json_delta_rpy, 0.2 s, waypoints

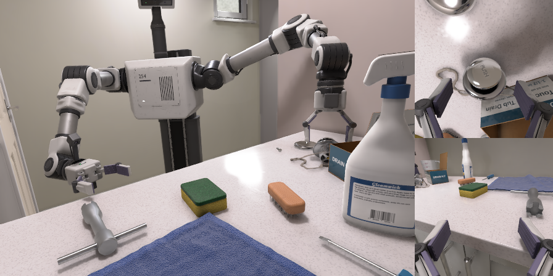R 706 118 25, 31 95 1, 95 -31 0, 96. L 482 637 57, 11 -1 -99, 11 99 0, 88. Camera 1187 478 262, -94 -23 -26, -22 97 -6

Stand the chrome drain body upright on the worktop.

{"right": {"position": {"x": 0.3, "y": 0.1, "z": -0.3}}, "left": {"position": {"x": 2.0, "y": -0.4, "z": -19.0}, "rotation": {"roll": 0.0, "pitch": -0.1, "yaw": 0.5}}}
